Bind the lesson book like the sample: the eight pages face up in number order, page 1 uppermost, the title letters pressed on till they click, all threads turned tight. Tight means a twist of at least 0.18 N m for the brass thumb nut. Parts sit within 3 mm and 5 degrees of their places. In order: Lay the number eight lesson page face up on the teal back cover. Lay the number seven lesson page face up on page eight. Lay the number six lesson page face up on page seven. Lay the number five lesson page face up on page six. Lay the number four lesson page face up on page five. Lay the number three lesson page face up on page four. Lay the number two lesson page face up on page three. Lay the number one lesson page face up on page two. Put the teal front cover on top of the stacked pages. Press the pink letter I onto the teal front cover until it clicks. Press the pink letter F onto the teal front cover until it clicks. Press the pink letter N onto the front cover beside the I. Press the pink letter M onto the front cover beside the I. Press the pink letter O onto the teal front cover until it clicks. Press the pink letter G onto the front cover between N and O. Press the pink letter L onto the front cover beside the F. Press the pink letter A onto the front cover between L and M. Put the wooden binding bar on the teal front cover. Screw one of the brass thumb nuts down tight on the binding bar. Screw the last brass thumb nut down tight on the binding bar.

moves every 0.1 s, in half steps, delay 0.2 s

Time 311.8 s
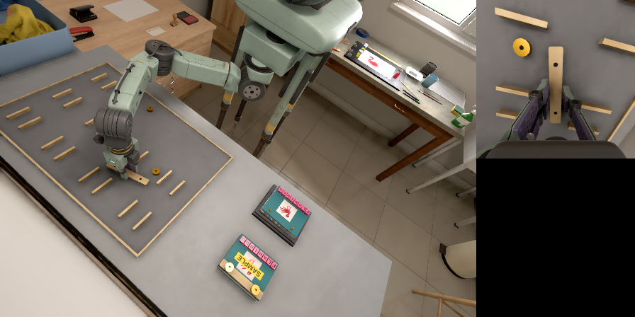C553 R456681350500600500461500408021e467633439

R558436485500502500500e510460484
R590468479500506500500
R606492476502506501500
R611498474500506500500e508490467
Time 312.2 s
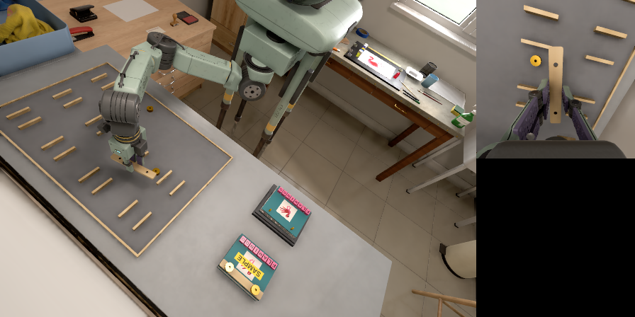C553 R467667347500600500460500409021e469626435

R609500475501506498500e510486465
R609500475501506498500e513488458
R611502474501506498500e515490452
R609500473500508500500e518486449
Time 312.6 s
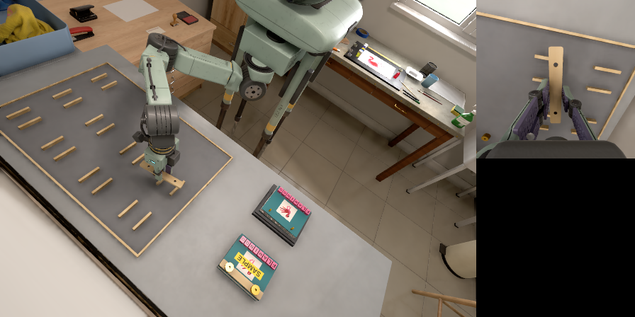C553 R491667342500600501456500410021e471623428

R611500474500508500500e520490443
R611500474500506500500e526486439
R609500475499506497500e527488442
R611500475499506497500e533488435
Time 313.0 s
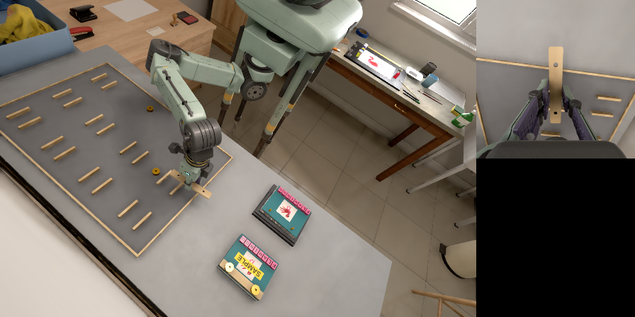C553 R513667336499600501451500413021e475621416

R609500475500506500500e538488435
R611500474500506500500e546486431
R611500474500506500500e550486431
R609500473499506497500e554488432
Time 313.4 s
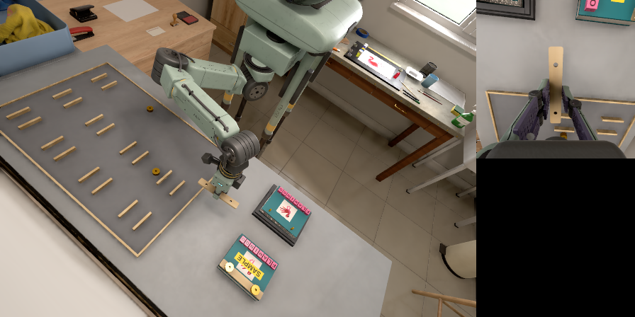C553 R537667330499600501447500415021e483618401

R607500474499506497500e557490435
R609500475498506499500e563492435
R609500475500506500500e569492437
R611500474500506500500e575496437
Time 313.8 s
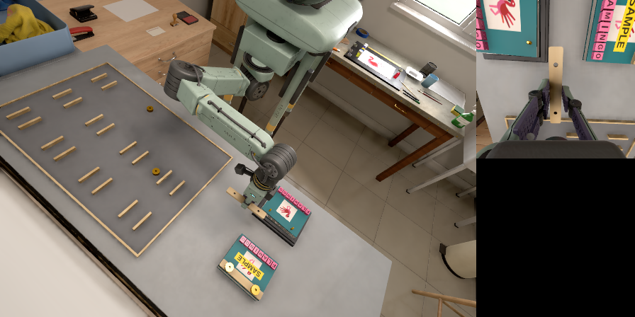C553 R559667324500600501443500418021e495615387

R607500474498506499500e578496443
R604502477498506499500e577498449
R572514483e554502466
R544526490498502499500
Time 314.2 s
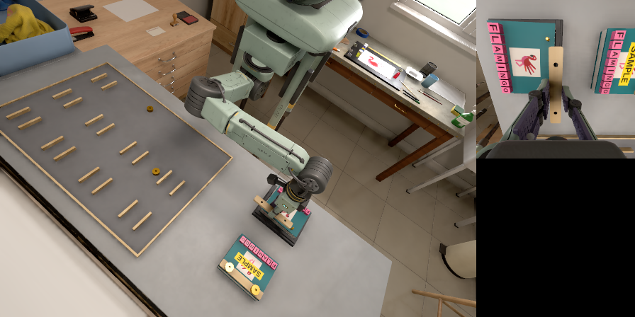C553 R582667319499600501440500420021e511614374

R515522495
hold
R500500500501500498500
hold
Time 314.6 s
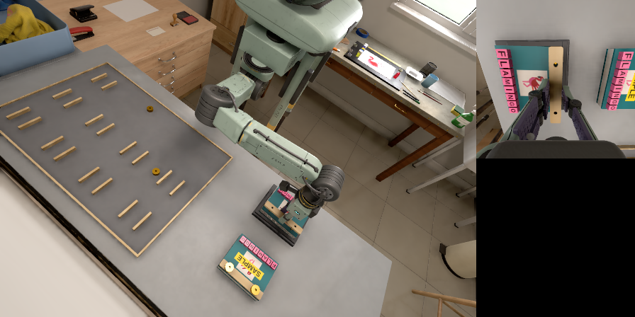C553 R588671317499600500439500421021e516616371

hold
hold
R500506500
R502510501
R502512501500502500500
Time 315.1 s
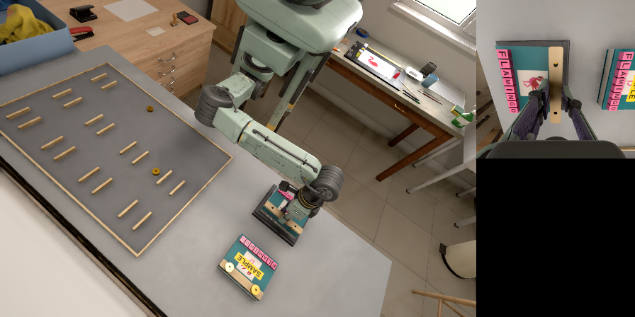C553 R588671317500600501439500421021e515616371

R500512500
R499512502
R499512502
R500510500
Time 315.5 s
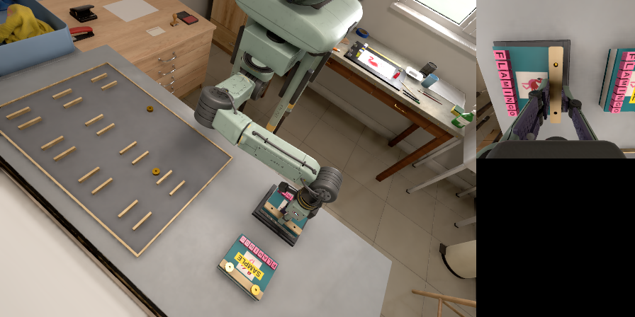C553 R588674317500600501438501421021e515617371

R500512500
R500512500
R498508499
R498508499
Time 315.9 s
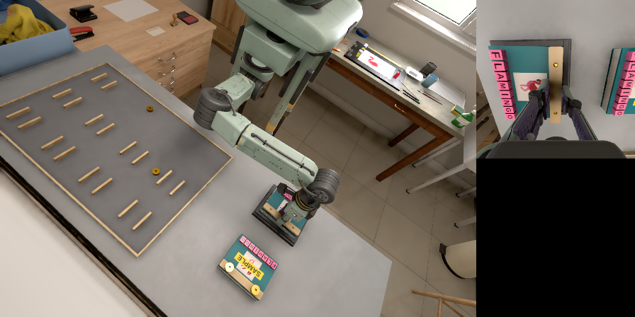C553 R588676318500600500438500421021e515618371

hold
hold
R498502499
R498500499
hold
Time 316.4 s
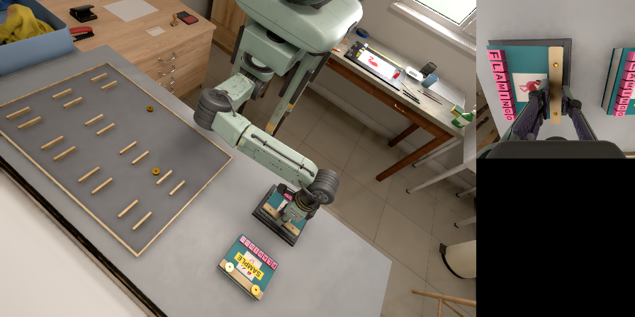C553 R588676318500600501438500421021e515619371

R500498500
hold
hold
hold
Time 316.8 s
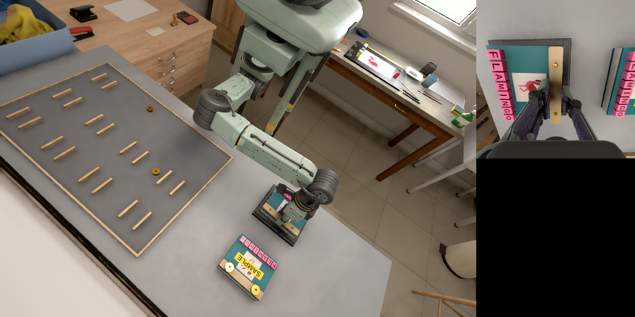C553 R588676318500600500438500421021e515619371

hold
R500504500
R500506500
R500508500
R500510500
hold
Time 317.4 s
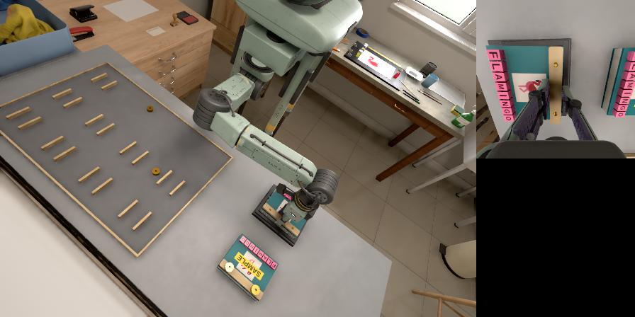C553 R588677318501600500438500421021e514619371

hold
R500504500501500503513
R499500502
R500496500
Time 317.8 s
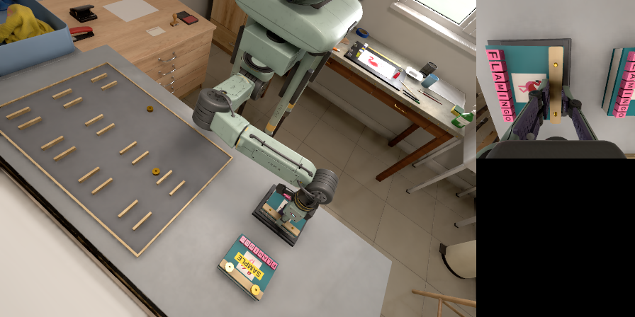C553 R588677318500600500438500421026e514619371

R499490502
R493474502500498500500e497482509
R481458506500496500500e485476518
R448462515500488500500e460482530
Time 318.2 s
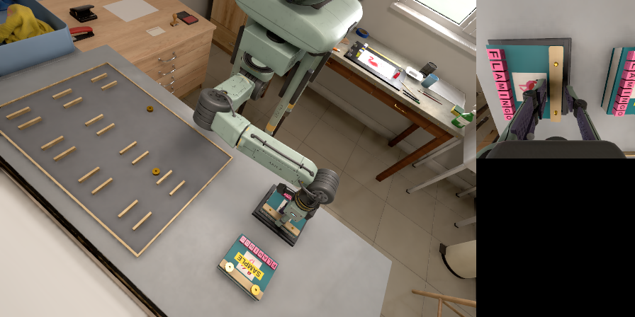C553 R587675318500600501439500421035e515618371

R419478526500480500500e433494544
R399494532501474498500e419504556
R397500534501472498503e420512559
R394502535502472501500e422514564
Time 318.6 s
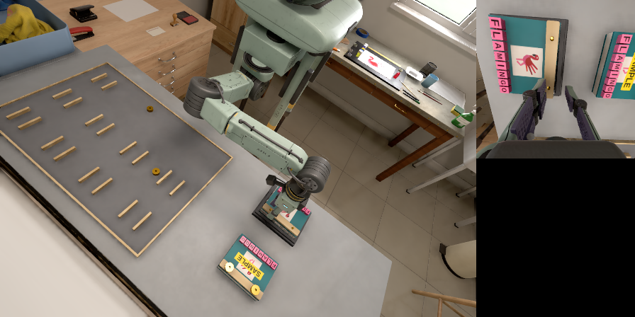C553 R572669323500600500449500414034e503616380

R397502534502474501503e431516563
R397502534502474501500e437518565
R395504533500472500500e439518572
R394504535500472500500e444518574
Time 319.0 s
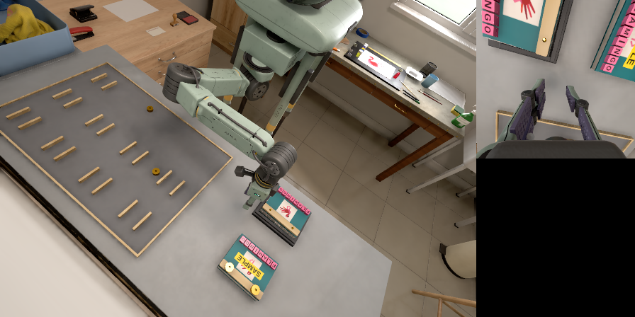C553 R551669330500600500467500406038e487619394

R397502534502474501500e449522571
R397502534501474503503e456522571
R397504534501472503500e459522573
R397502534500472500500e466520571
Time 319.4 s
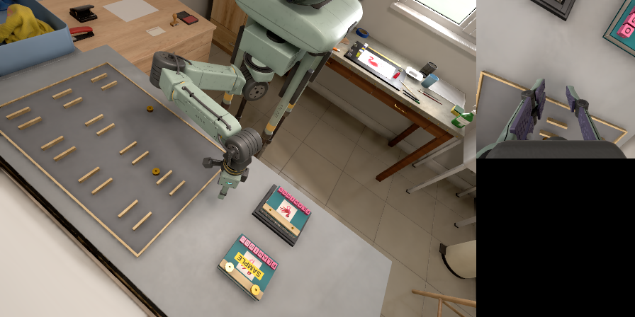C553 R529670338500600500486500401041e476624410

R394502535500474500500e471510577
R394504535500474500500e478504575
R395502533502472501500e482504570
R398502532502472501503e489490568
